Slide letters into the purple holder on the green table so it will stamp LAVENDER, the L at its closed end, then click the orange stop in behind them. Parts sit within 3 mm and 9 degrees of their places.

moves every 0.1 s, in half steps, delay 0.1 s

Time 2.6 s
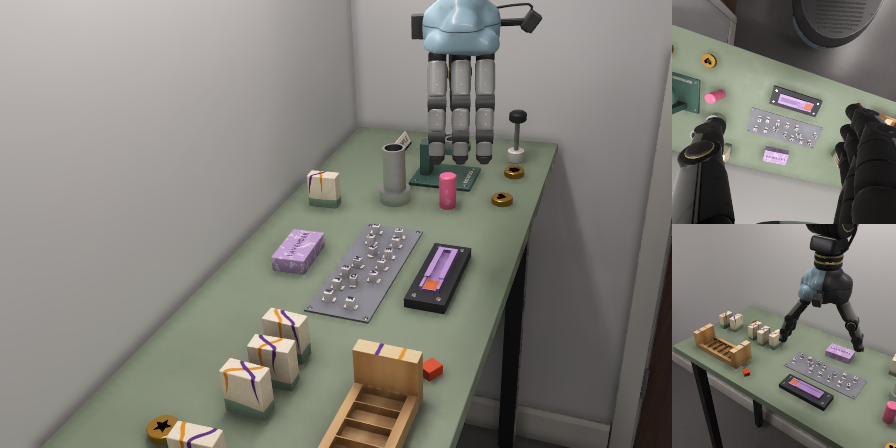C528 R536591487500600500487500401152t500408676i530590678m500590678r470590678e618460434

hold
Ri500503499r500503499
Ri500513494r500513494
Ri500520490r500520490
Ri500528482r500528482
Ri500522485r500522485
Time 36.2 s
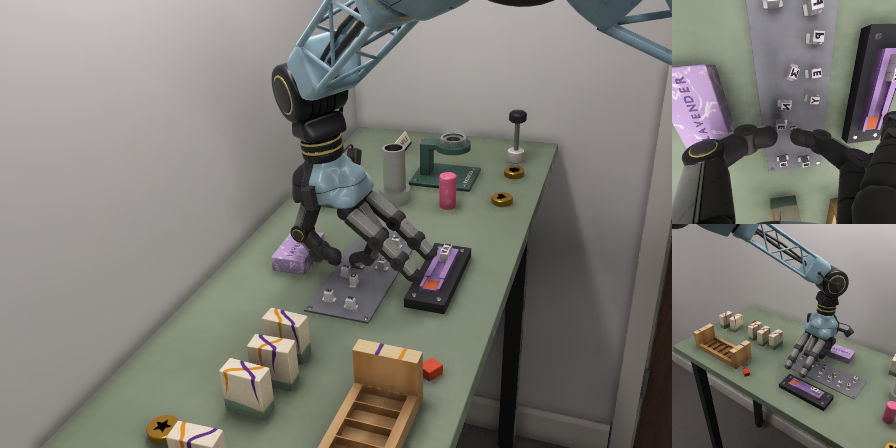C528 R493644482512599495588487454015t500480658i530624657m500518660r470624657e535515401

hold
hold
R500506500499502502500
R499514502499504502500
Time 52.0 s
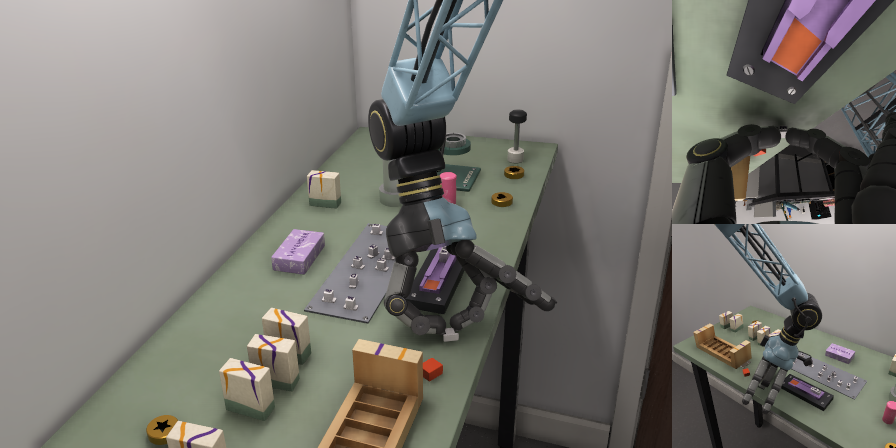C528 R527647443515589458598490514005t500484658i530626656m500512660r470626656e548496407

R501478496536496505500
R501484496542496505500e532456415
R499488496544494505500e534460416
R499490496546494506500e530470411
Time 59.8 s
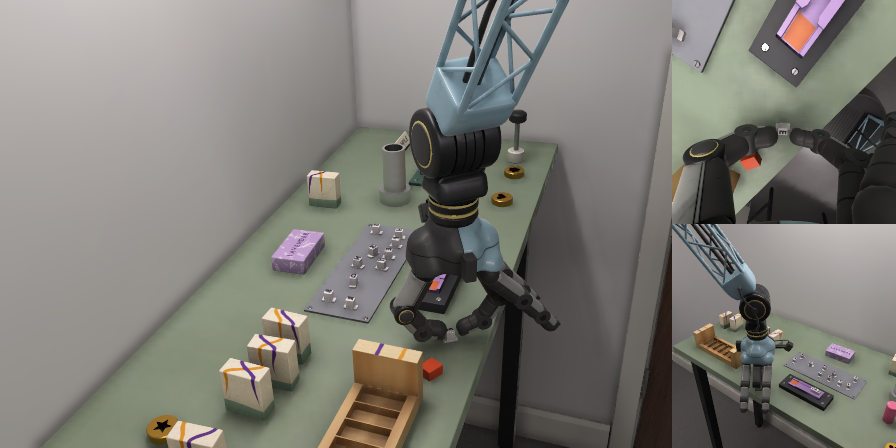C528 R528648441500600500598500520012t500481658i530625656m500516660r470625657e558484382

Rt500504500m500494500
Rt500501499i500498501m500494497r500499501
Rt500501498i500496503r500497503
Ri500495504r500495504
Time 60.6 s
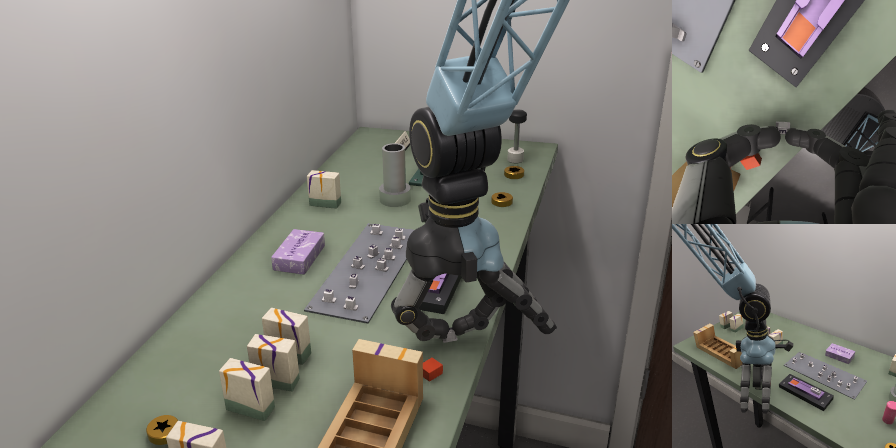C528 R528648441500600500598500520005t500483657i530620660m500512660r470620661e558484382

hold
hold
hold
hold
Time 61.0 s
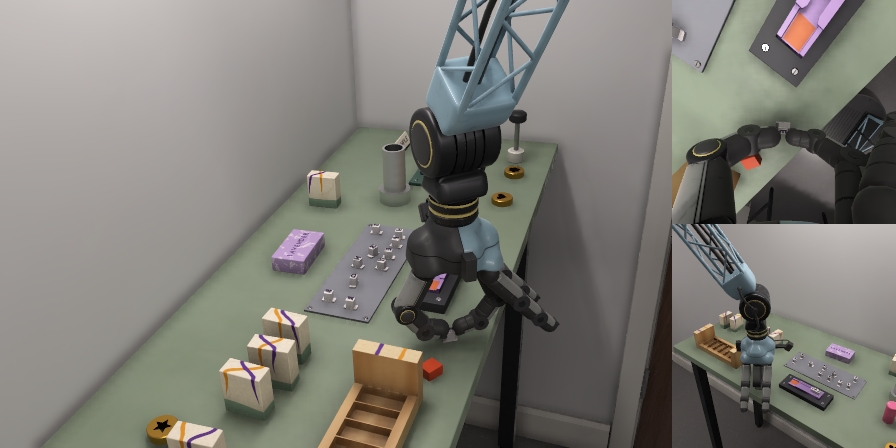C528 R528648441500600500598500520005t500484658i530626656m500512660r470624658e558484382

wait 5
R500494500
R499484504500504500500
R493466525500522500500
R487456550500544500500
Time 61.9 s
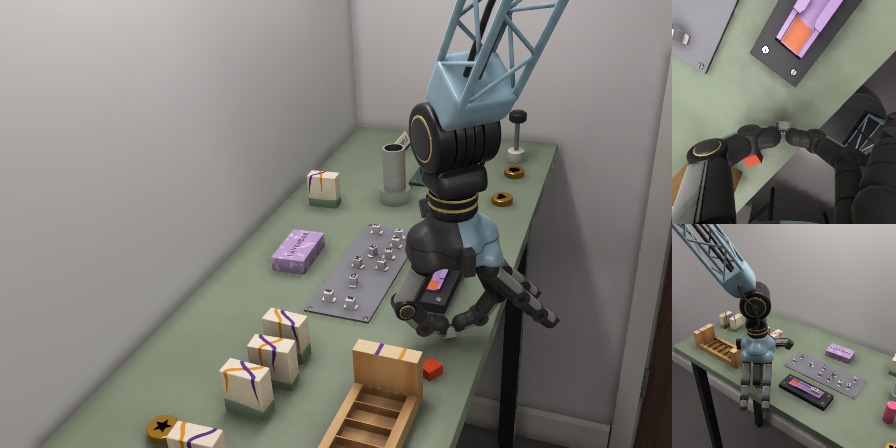C528 R528645442500600500598500517005t500484658i530626656m500512660r470624658e559483381

R478468575500558500500
R476488585500562500500
R481506574500554500500
R489512549500542500500
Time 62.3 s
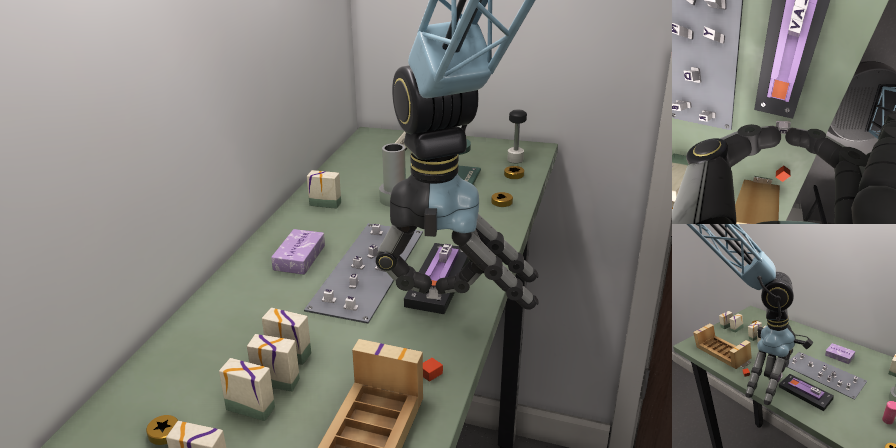C528 R523640458500600500597500476005t500484658i530626655m500512660r470624658e555487381

R494510523502524501500
R496504507
hold
hold
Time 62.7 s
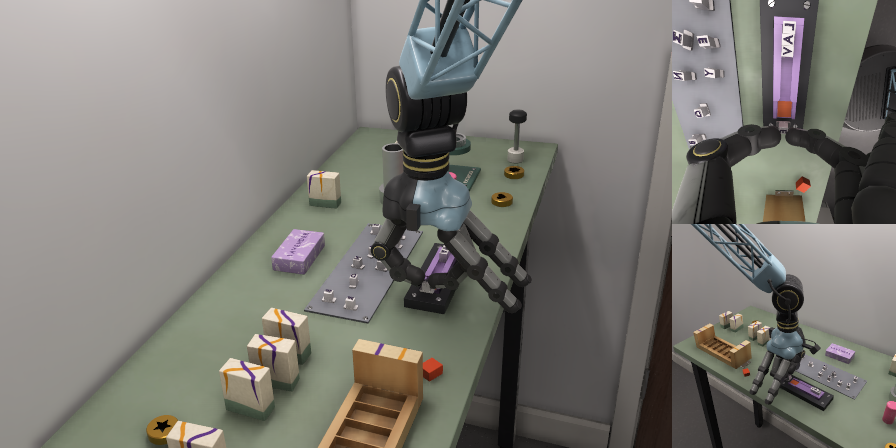C528 R522642462500600500592500462005t500484658i530626655m500512660r470624658e550492383

R502502501501500502500
R504502501501500504500
R504502507
R505500514
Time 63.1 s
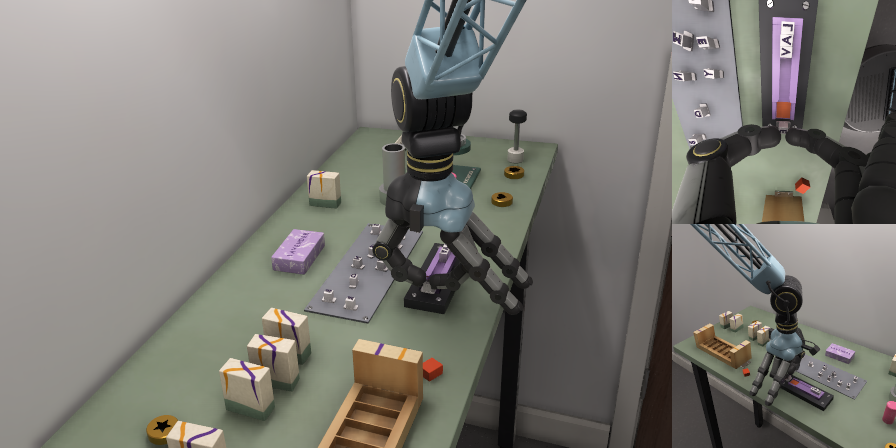C528 R523642462498600501592502462005t500484658i530626655m500512660r470624658e551492384

R506504516e494506509
R508504519e493508511
R509504521
R510504523
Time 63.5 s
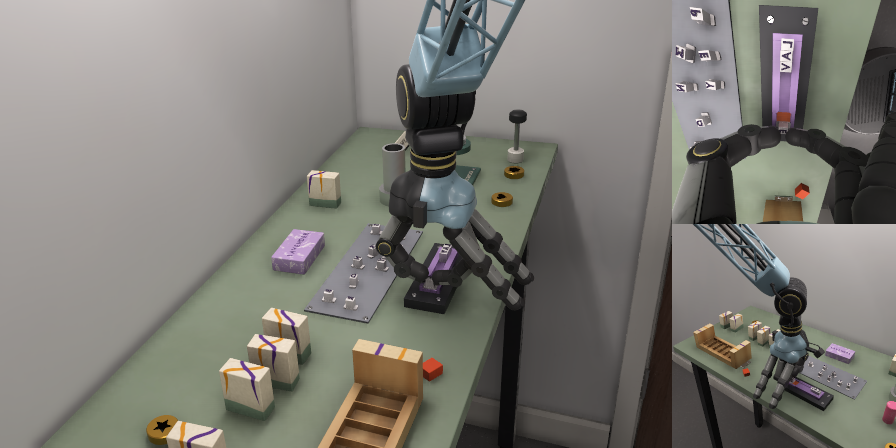C528 R524642466498600501592502462005t500484658i530626655m500512660r470624658e550492386

R513502528
R514502533
R515502537
R515502537
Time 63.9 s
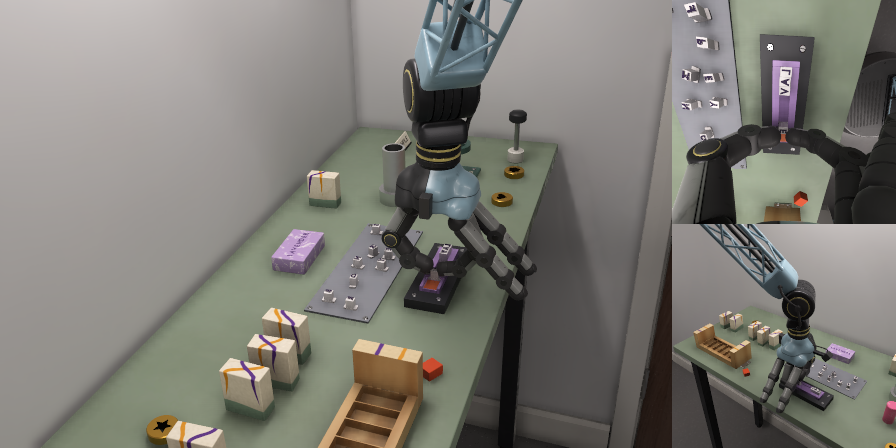C528 R526642472498600501592502462005t500484658i530626655m500512660r470624658e549493391

R516502535
R514502533
R510500523
R507500514
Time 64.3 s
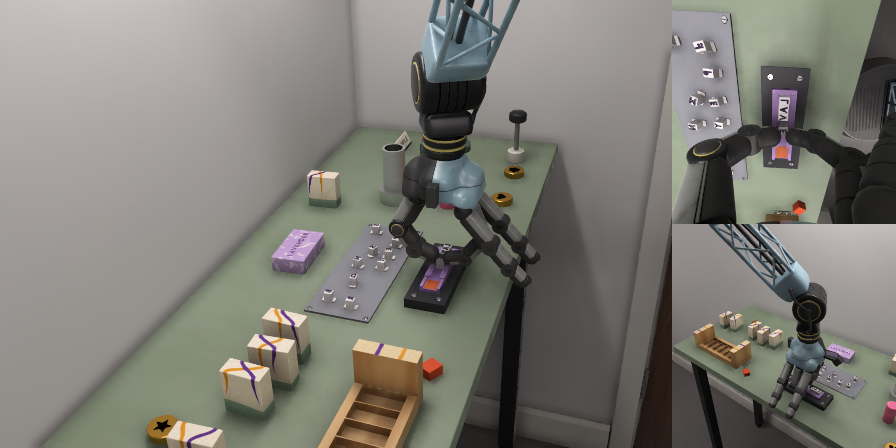C528 R529642479498600501592502462005t500484658i530626655m500512660r470624658e549494396

hold
R501500502
hold
hold
Rt500503498m500495497r500502498
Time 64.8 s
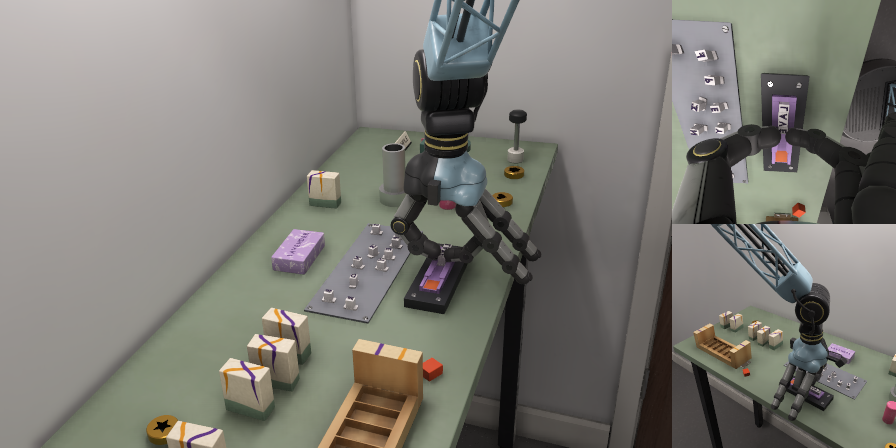C528 R530642481498600501592502462005t500484658i530626655m500512660r470624658e549494398

Rt500501499m500498499r500501499
Rt500499500m500501500r500501500
hold
Rt500499500m500502500r500501499
Rt500498500m500502500r500499501
Rt500496500i500499501m500505500r500500501
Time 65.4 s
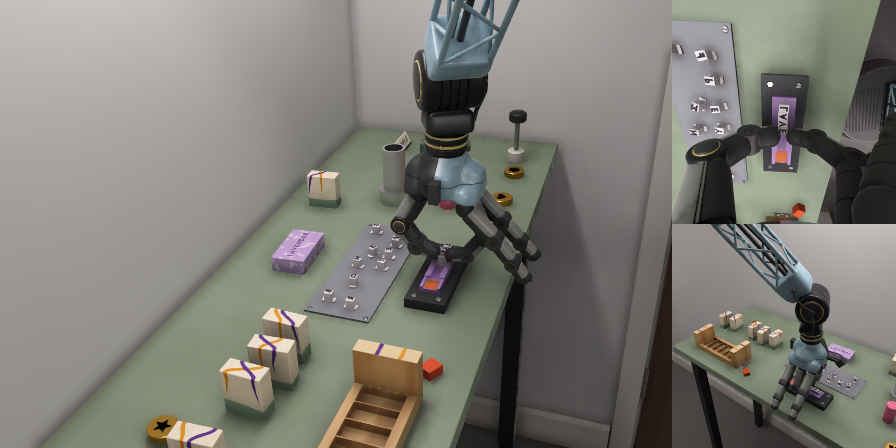C528 R530643481498600501592502462007t500483658i530626655m500513660r470624657e549494398

Rt500497500r500501500
hold
hold
hold
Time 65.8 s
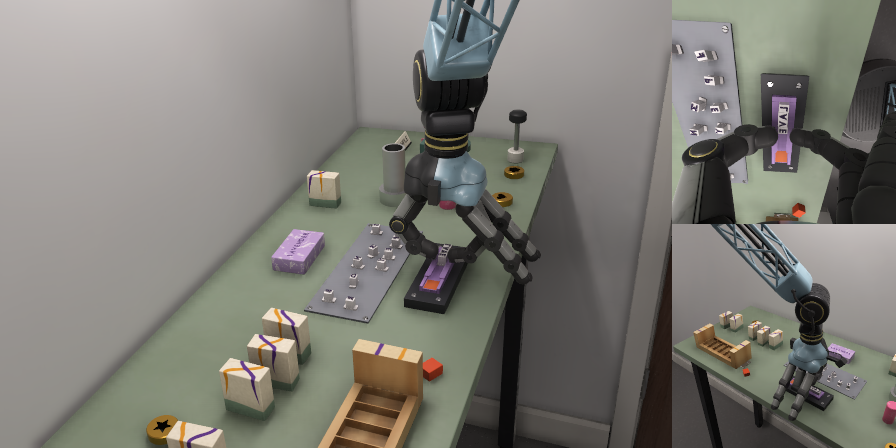C528 R530643481498600501592502462014t500480658i530625656m500517660r470624658e549494398

hold
R500496500
R500488500
R496480501
R476478504497502495500
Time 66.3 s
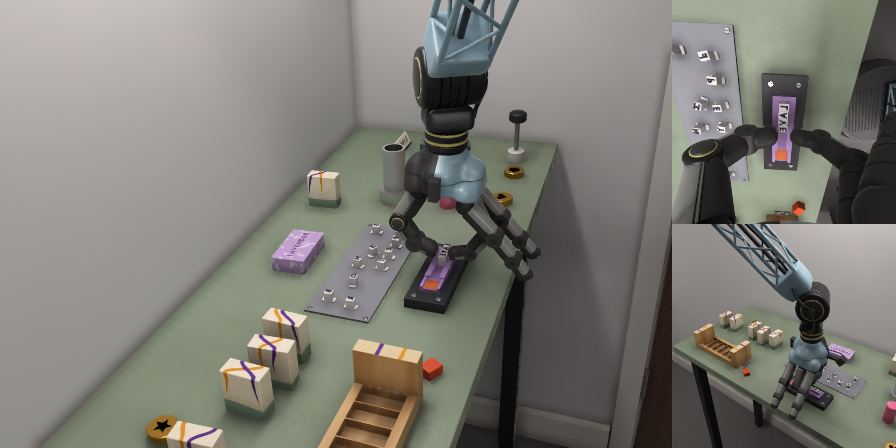C528 R530641481498600501592502462014t500480658i530625656m500518660r470624657e549493398

R449480512495506488500
R416490521494510484500
R396500527494510484500
R392510527493510486500e441594520
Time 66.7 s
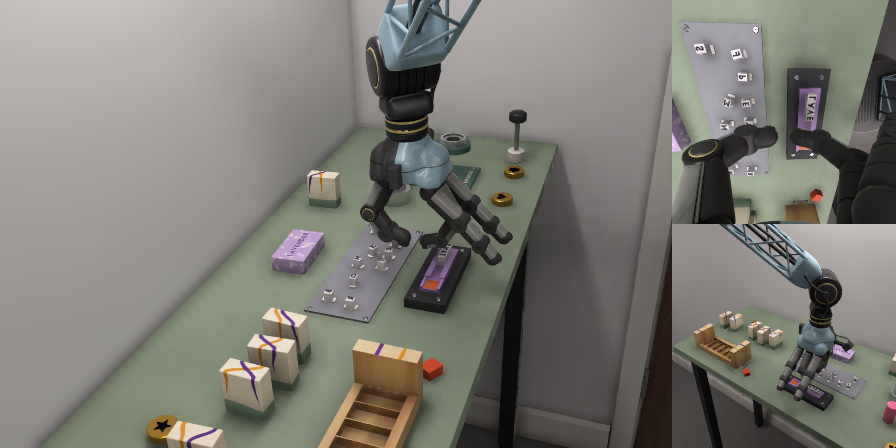C528 R517637483507600497590493457014t500480658i530625656m500518660r470625657e544500395

R402520526493510486500
R429530519492508490500
R456532511495506495500
R481520508499502498500i500499500
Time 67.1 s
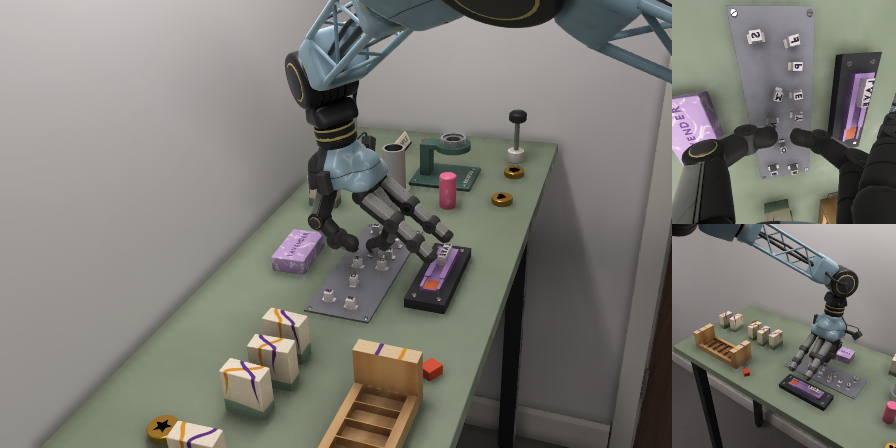C528 R499642488516598491586481452014t500480658i530625656m500518660r470624657e533519401

R494508500
R500502500499500502500
hold
Ri500501500
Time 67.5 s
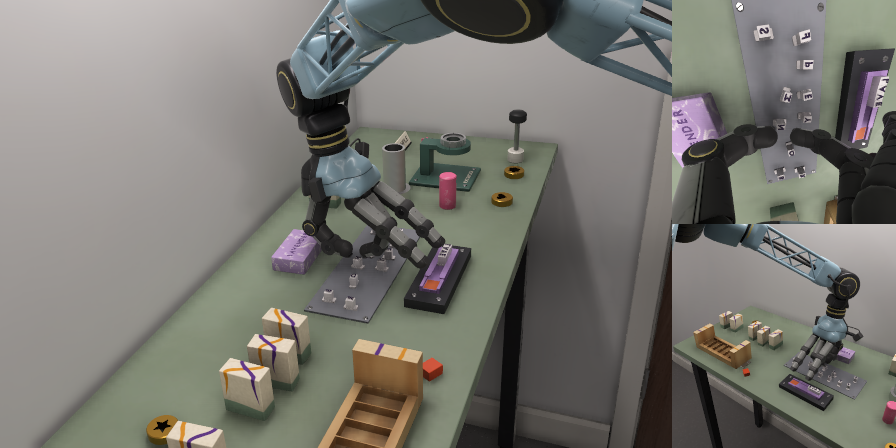C528 R498644488517598491586481452015t500480658i530624657m500518660r470624657e532523403

R500508500
R499514502
R499516502
R500510500
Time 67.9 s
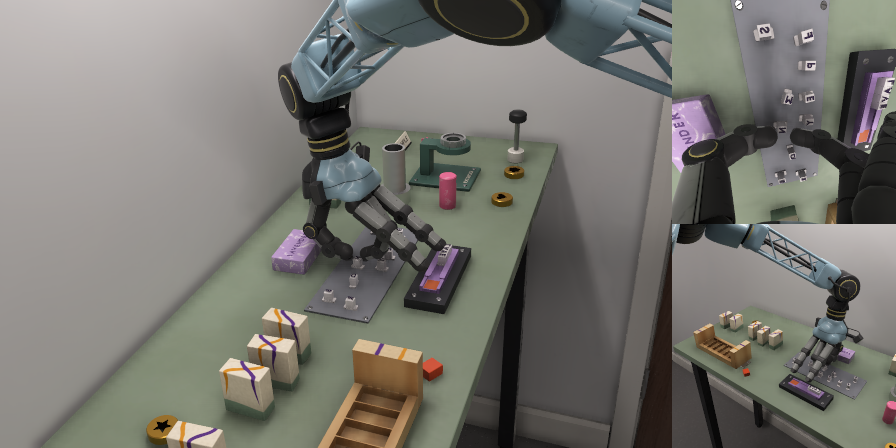C528 R498646489517598491586481452015t500480658i530625657m500518660r470624657e532523403

hold
R500502500
hold
hold
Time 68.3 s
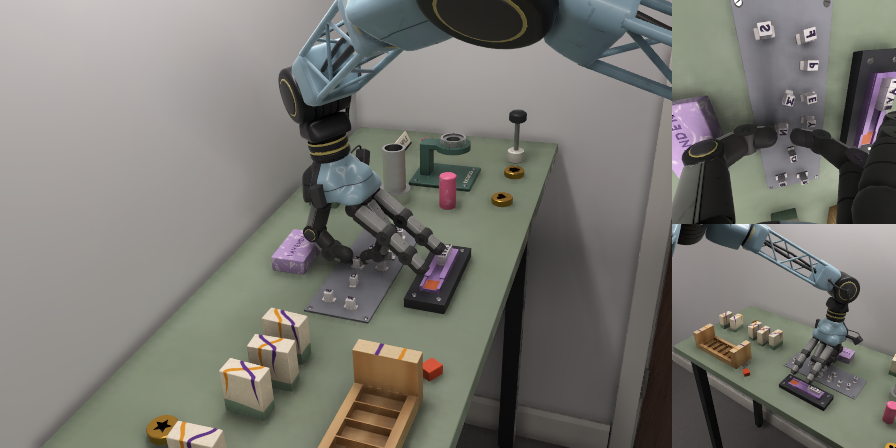C528 R498647489517598491586481452015t500480658i530625657m500518660r470624657e531524404

Rt500502500m500498500
Rt500505500m500495500
hold
Rt500504500m500495500
Rt500504500m500495500
Rt500501499m500495498r500499501
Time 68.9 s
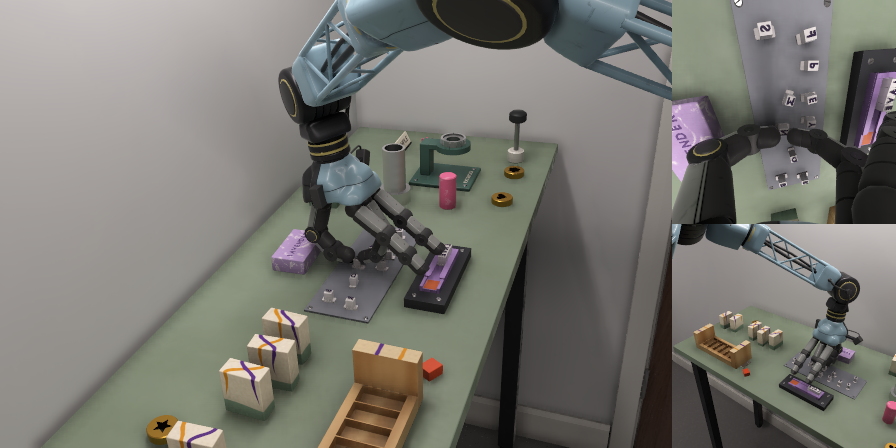C528 R498647489517598491586481452006t500484658i530625657m500513660r470624657e531524404

Ri500498502r500497503
Rt500501498i500497503m500496497r500495504
Rr500495504
Rt500502498i500497502r500496503
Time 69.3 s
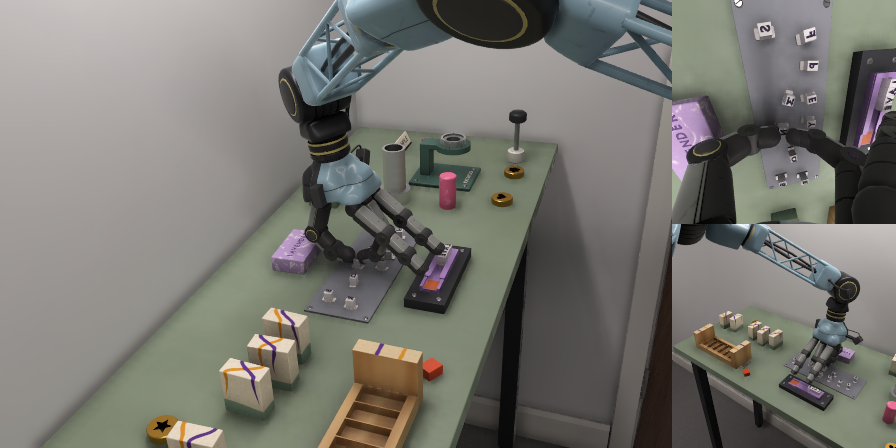C528 R498647489517598491586481452005t500484658i530624658m500512660r470622659e531524404

R500500500t500504498i500498502m500494497r500497502
Ri500505495r500507494
hold
hold
Ri500502498
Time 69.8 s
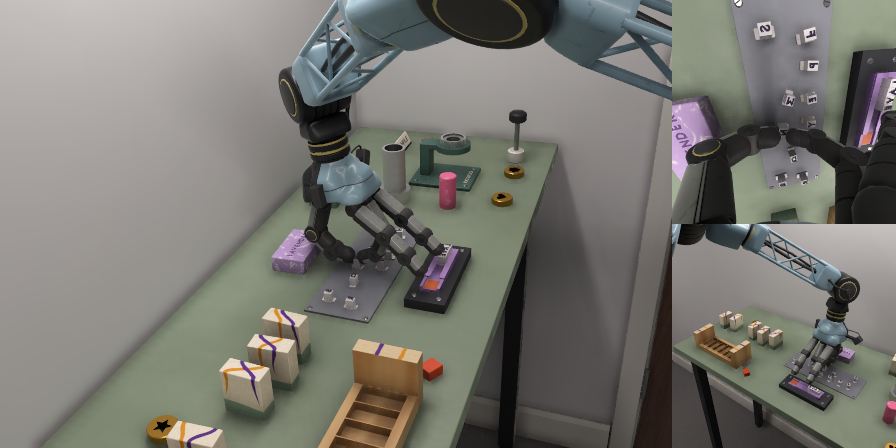C528 R498647489517598491586481452005t500484657i530624657m500512660r470623658e531524404

hold
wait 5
R500492500
R503482497
R520466480499496502500
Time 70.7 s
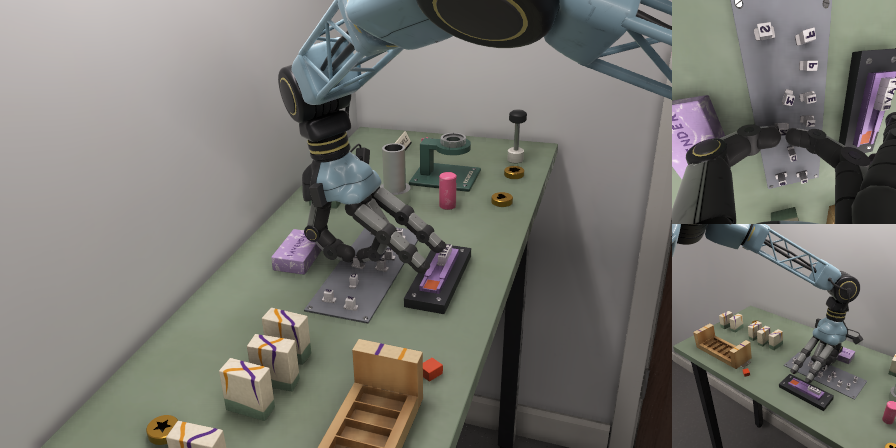C528 R498646489517598491586481452005t500484657i530626655m500512660r470626656e531524404

R538456458501494502500
R561462431501492502500
R579478413501490502500
R583494412501490502500e538436425
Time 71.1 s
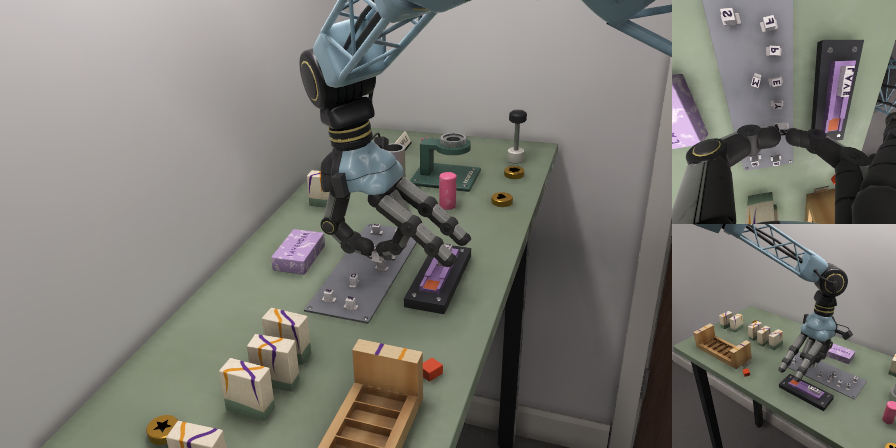C528 R507638478515599492588484456005t500484657i530626655m500512660r470626656e536512395

R575504420502490501500e533450436
R553516441500492500500e521470460
R534522464500494500500e509488480
R517516484e503498490
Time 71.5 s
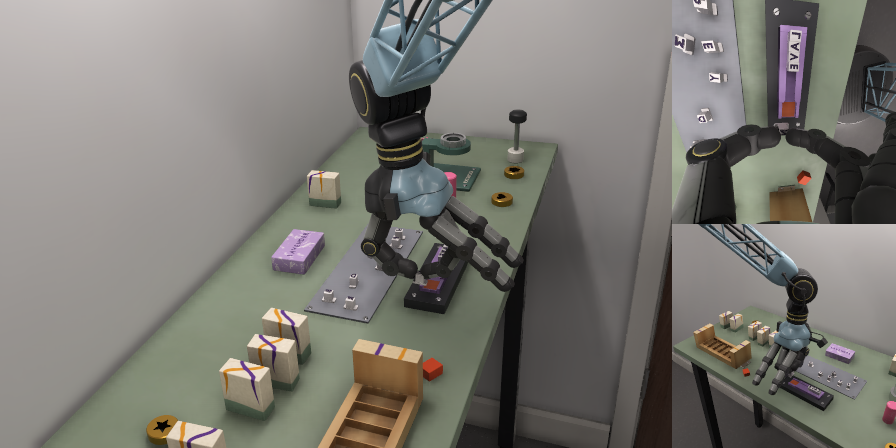C528 R521640463513599494591486462005t500484657i530626655m500512660r470626656e544500383

hold
hold
hold
R503502505499500496500
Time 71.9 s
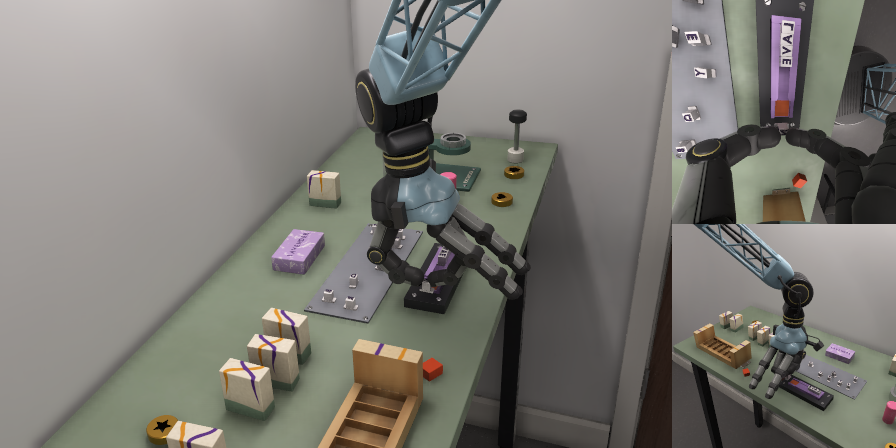C528 R522641462513599495592486462005t500484657i530626655m500512660r470626656e544500381

R504504507498500493500
R503506511
R505504514
R506502516
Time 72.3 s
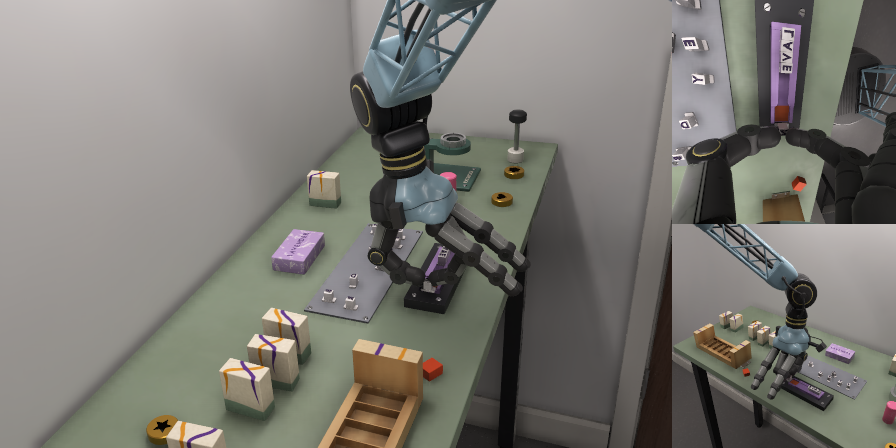C528 R523642464516598494591483463005t500484657i530626655m500512660r470626656e542502383

R508504519
R509504521
R510502523
R512502532
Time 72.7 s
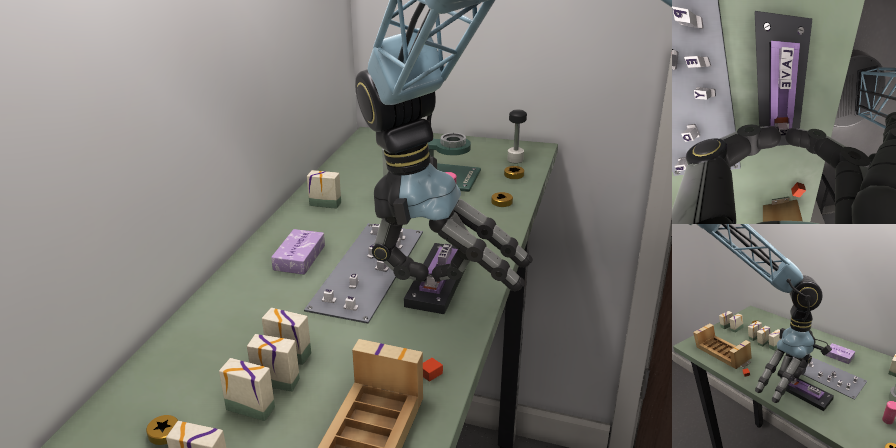C528 R524643468516598493591483463005t500484657i530626655m500512659r470626656e542503386

R517500539
R518500542
R518500540
R511500528
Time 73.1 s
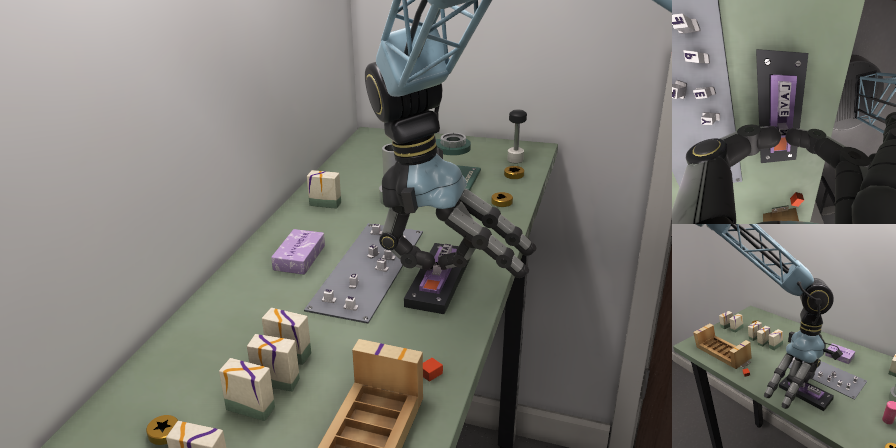C528 R528643476516598493591483463005t500484657i530626655m500512660r470626656e541504392

R506500516
R503500505
hold
hold
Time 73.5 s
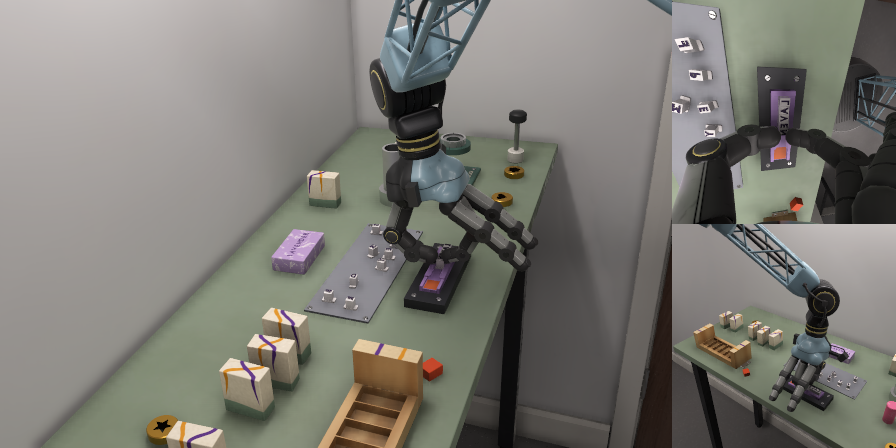C528 R529643479516598493591483463005t500484657i530626655m500512660r470626656e541504395

Rt500503499m500496498
Rt500501500m500499500
Rt500499500m500501500
hold
R500500500t500498500m500502500
Rt500498500m500502500
Rt500496500m500504500
Rt500498500i500499501m500504500r500499501
hold
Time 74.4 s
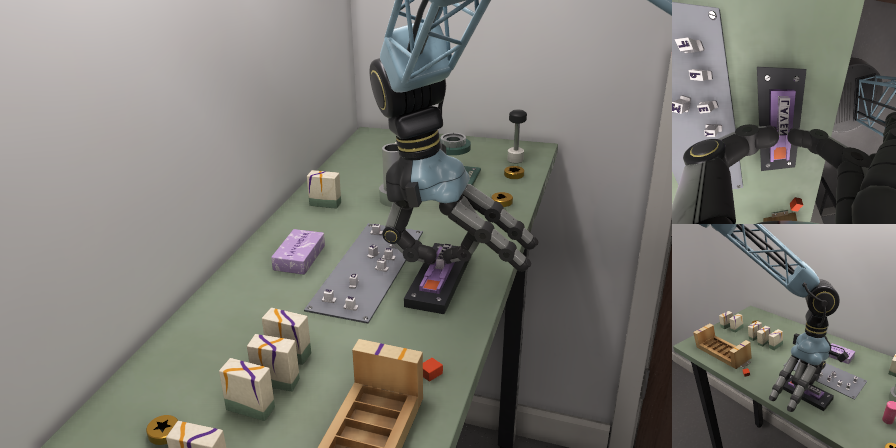C528 R529643479516598494591483462011t500481658i530626655m500515660r470626656e541504395

hold
hold
R500498500
R500494500
R500486500
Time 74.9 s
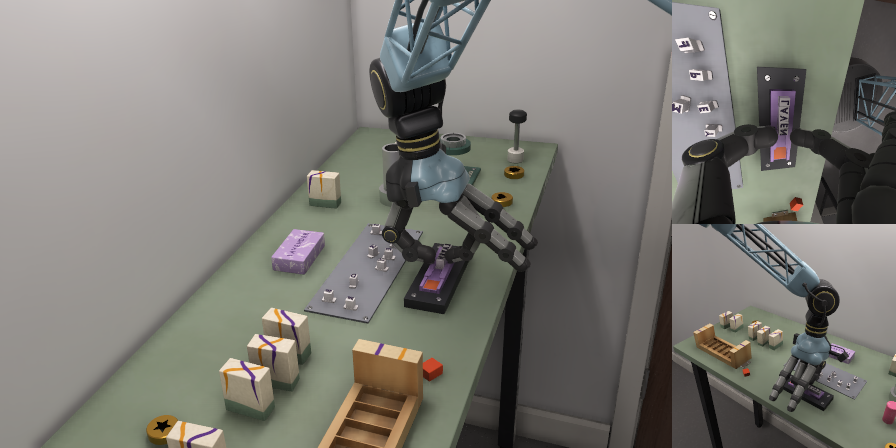C528 R529642479516598494591483462014t500480658i530625656m500518660r470625656e541504395

R498480499500494500500
R488480499499470502500
R472484497501446504500
R453488498500424506500
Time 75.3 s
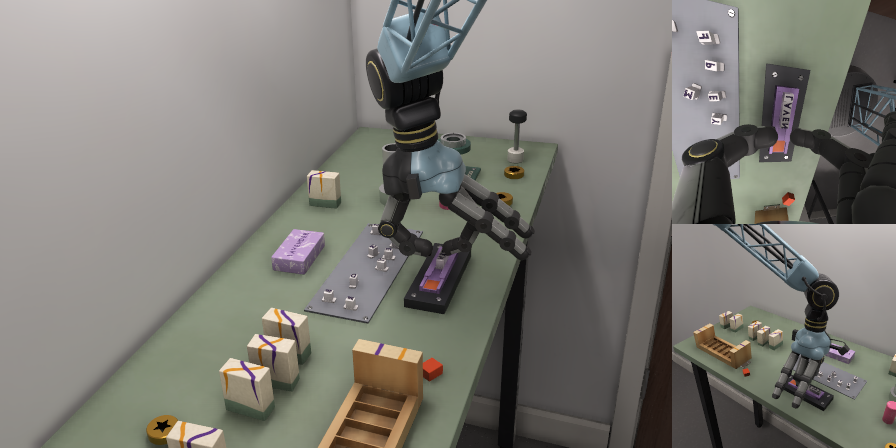C528 R527639479516599496596484476014t500480658i530625656m500518660r470625656e543501394

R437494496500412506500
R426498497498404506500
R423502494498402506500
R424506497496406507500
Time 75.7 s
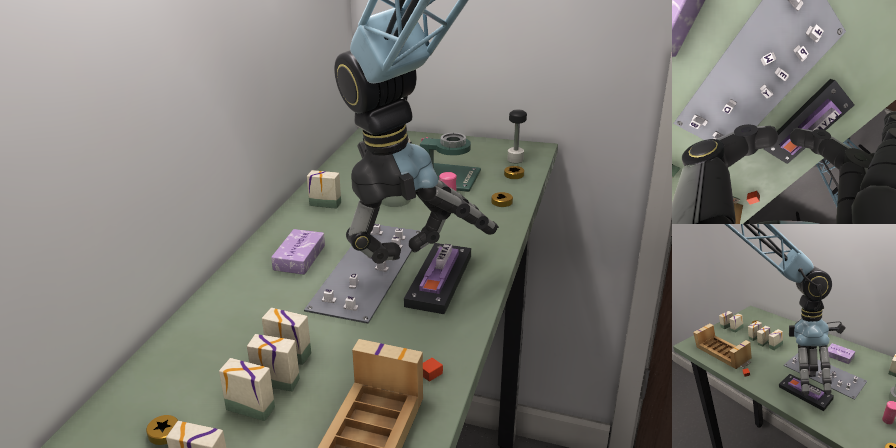C528 R513638478512599504591488541014t500480658i530625656m500518660r470625656e547497395

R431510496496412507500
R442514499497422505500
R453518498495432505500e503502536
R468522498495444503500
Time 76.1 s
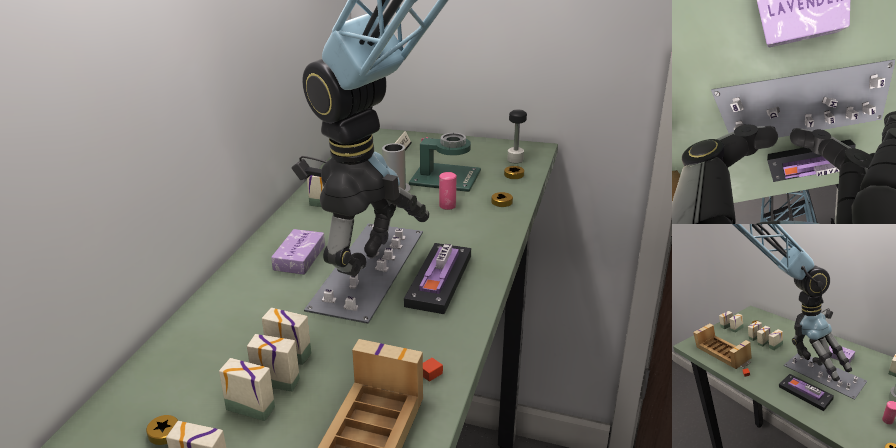C528 R499640478505600507550492586014t500480658i530625656m500518660r470625656e549495403

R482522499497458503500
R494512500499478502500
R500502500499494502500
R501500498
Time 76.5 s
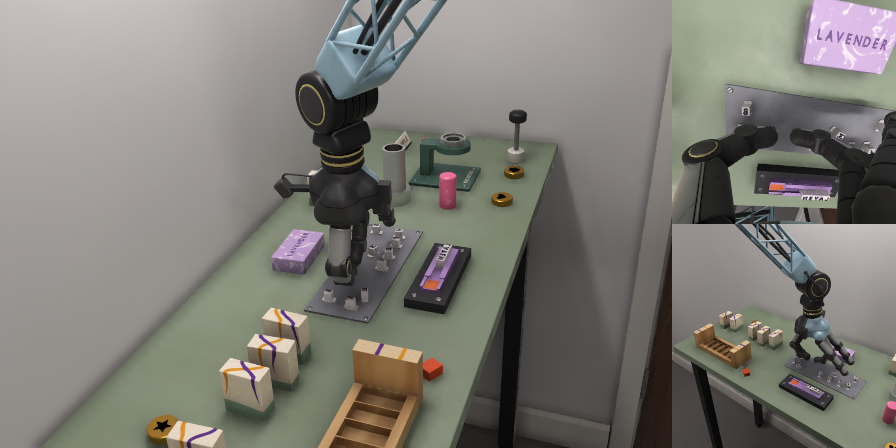C528 R496644477502600506526494596014t500480658i530625656m500518660r470625656e549496408

hold
R502498499500500500500
R505490487500492500500
R511482474500484500500
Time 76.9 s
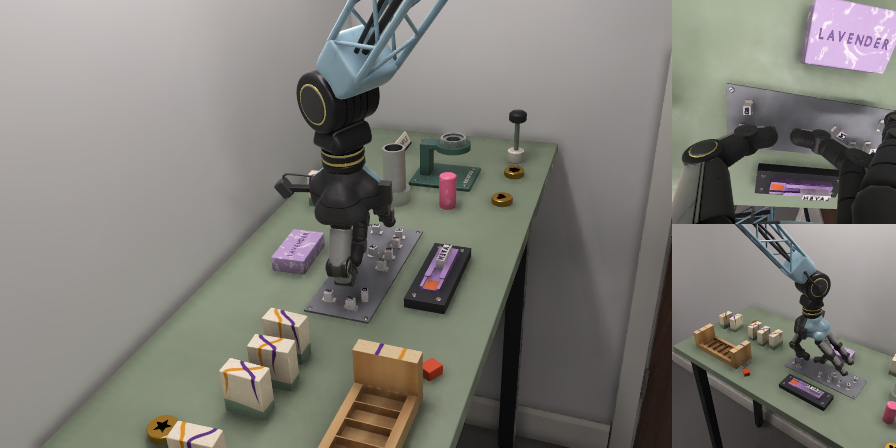C528 R496643477502600505525494597014t500480658i530625656m500518660r470625656e549496408

R514486462500478500500
R514500460500478500500
R513512466498482499500
R508516477498486499500
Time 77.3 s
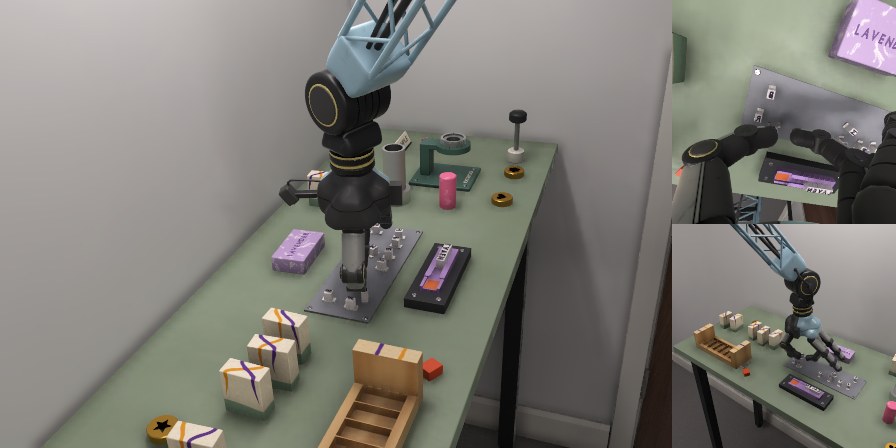C528 R499642469500600506511494599014t500480658i530625656m500518660r470625656e553491406

R504510491500492500500
hold
hold
R500508500
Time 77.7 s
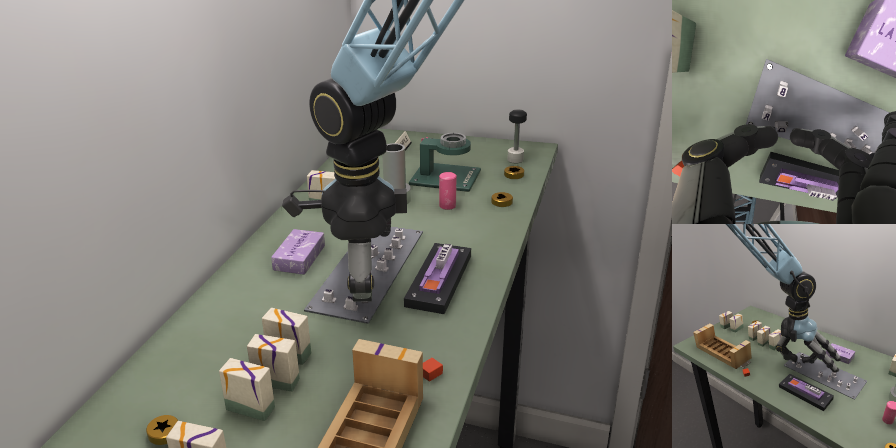C528 R499644467500600505506495600014t500480658i530625656m500518660r470625656e553490406

R498516499
R499516498
R501510498
R502504501500502500500
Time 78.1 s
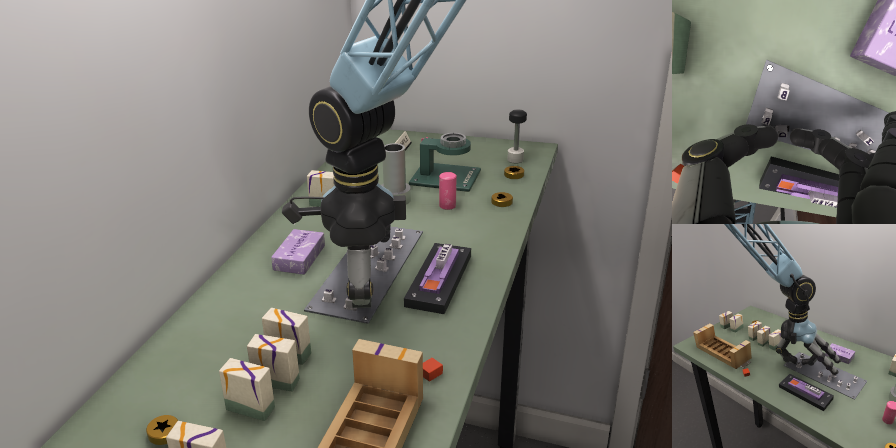C528 R499646467500600505506495600014t500480658i530625656m500518660r470625656e552492406

hold
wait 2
Rt500504500m500497500
Rt500506500m500496500
Rm500496500
